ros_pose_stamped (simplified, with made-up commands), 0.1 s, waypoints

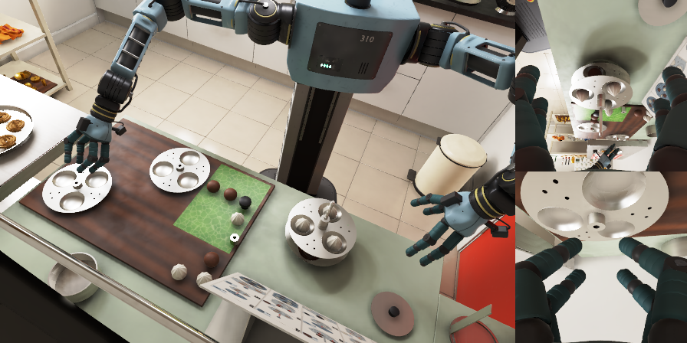R 447 -658 93, 62 -34 -71, 48 88 1, 34, tips 18 -25 131, 19 25 131, -19 25 131, -19 -25 131. L 566 170 190, -10 -37 -93, 97 -26 0, 112, tips 19 66 131, 19 -66 131, -19 -66 131, -19 66 131. Base. Camera 973 -187 776, -65 -1 -76, -12 99 9
right_pose: {position: {x: 0.4473, y: -0.6579, z: 0.0933}, orientation: {x: 0.231, y: 0.895, z: -0.093, w: 0.371}}
right_gripper: {position: 0.0338}
right_thumb: {thumb_x: 0.0184, thumb_y: -0.0255, thumb_z: 0.1311}
right_index: {index_x: 0.0186, index_y: 0.0245, index_z: 0.1307}
right_middle: {middle_x: -0.0186, middle_y: 0.0248, middle_z: 0.1310}
right_ring: {ring_x: -0.0186, ring_y: -0.0247, ring_z: 0.1309}
left_pose: {position: {x: 0.5657, y: 0.1696, z: 0.1902}, orientation: {x: 0.778, y: 0.598, z: -0.153, w: 0.118}}
left_gripper: {position: 0.1117}
left_thumb: {thumb_x: 0.0186, thumb_y: 0.0661, thumb_z: 0.1310}
left_index: {index_x: 0.0186, index_y: -0.0661, index_z: 0.1310}
left_middle: {middle_x: -0.0186, middle_y: -0.0661, middle_z: 0.1310}
left_ring: {ring_x: -0.0186, ring_y: 0.0661, ring_z: 0.1310}
base: {forward: 0.0000, left: 0.0000, turn_left: 0.000}

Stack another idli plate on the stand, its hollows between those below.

right_pose: {position: {x: 0.4477, y: -0.6636, z: 0.0929}, orientation: {x: 0.237, y: 0.893, z: -0.098, w: 0.370}}
right_gripper: {position: 0.0336}
right_index: {index_x: 0.0186, index_y: 0.0246, index_z: 0.1306}
right_middle: {middle_x: -0.0186, middle_y: 0.0244, middle_z: 0.1311}
right_ring: {ring_x: -0.0186, ring_y: -0.0233, ring_z: 0.1310}
left_pose: {position: {x: 0.5655, y: 0.1700, z: 0.1902}, orientation: {x: 0.778, y: 0.598, z: -0.153, w: 0.119}}
base: {forward: -0.0002, left: -0.0001, turn_left: 0.000}
